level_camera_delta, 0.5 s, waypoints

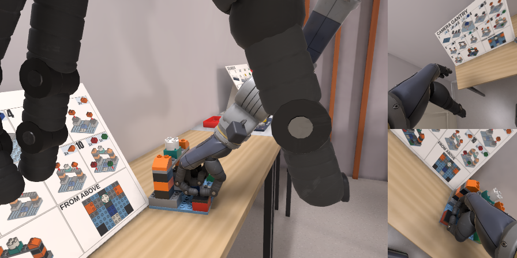R -3 273 466, -1 100 0, -96 -1 28, 0, tips 18 38 103, 19 56 104, 6 44 69, -10 40 61, -21 40 55. L -18 37 90, 0 100 0, 98 0 -21, 96, tips 15 12 123, 21 -106 124, 4 -106 125, -13 -107 122, -28 -104 102. Base. Camera 296, -1 26 97, 100 5 0

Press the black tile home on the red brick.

R503483498500500498513t498487504i498514504m500499501r500501501l500500501 L500500500500500500500 B500500500
